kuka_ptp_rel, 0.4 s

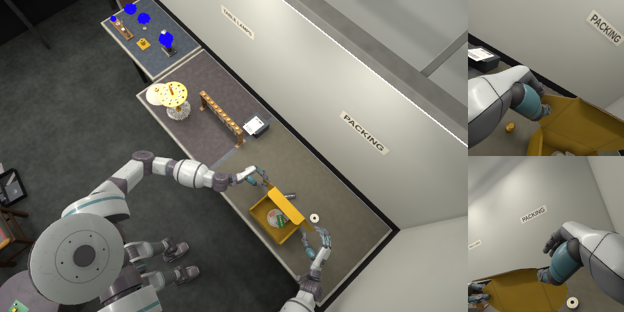R joints 79 57 -99 78 42 36 90, 796 -256 267, 20 92 -34, 87 -1 49, 46, tips 21 25 153, 30 91 155, 6 91 154. L joints 33 37 -44 107 -8 -42 127, 744 83 177, 56 -71 -43, -80 -60 -4, 0, tips 21 -47 153, 30 -64 155, 6 -68 154. Torso joints 561. Base. Camera 427 -227 1711, 14 32 -94, 89 -46 -2

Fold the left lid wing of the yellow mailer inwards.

R: PTP_REL {A1 7.87, A2 0.60, A3 -7.01, A4 2.70, A5 -0.87, A6 -11.47, A7 14.17}
R: GRIP(45.4)
L: PTP_REL {A1 0.25, A2 0.07, A3 0.07, A4 0.21, A5 0.09, A6 -0.12, A7 -0.07}
SET_torso({t1 -1.3})
